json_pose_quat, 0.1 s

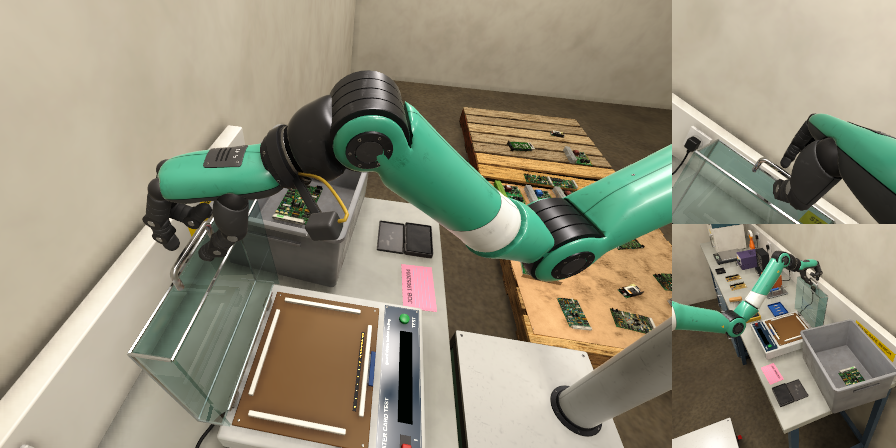R 885 250 335, 37 3 -93, 92 8 38, 11, tips 21 36 153, 23 80 155, 9 54 93. Camera 672 499 652, 9 -71 -70, -99 -16 4
{"arm": {"position": [0.885, 0.250, 0.335], "rotation": [0.131, 0.663, 0.723, 0.140], "gripper": 0.011, "thumb": [0.021, 0.036, 0.153], "index": [0.023, 0.080, 0.155], "middle": [0.009, 0.054, 0.093]}}

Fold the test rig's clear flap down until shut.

{"arm": {"gripper": 0.009, "thumb": [0.021, 0.038, 0.153], "index": [0.024, 0.076, 0.155], "middle": [0.008, 0.054, 0.093]}}
